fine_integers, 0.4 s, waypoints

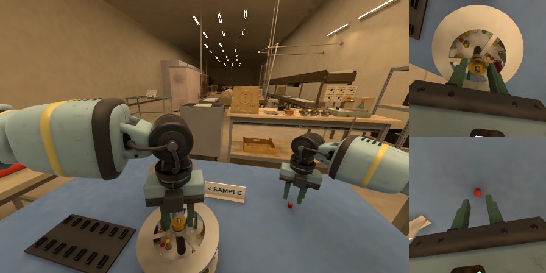R 600 -340 51, -1 1 -100, -52 -86 0, 32. L 457 45 141, 0 0 -100, 5 -100 0, 40. Base. Camera 228 -4 433, 93 -4 -35, -5 -100 0
60048,-34043,5075,-30238,8391,140,3167,45688,4483,14082,-31382,-847,-65,4038,0,0,0

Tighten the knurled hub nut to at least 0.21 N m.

60038,-34057,5045,-30239,8393,141,3167,45663,4469,14163,-28855,-12343,-43,38,-3,1,0
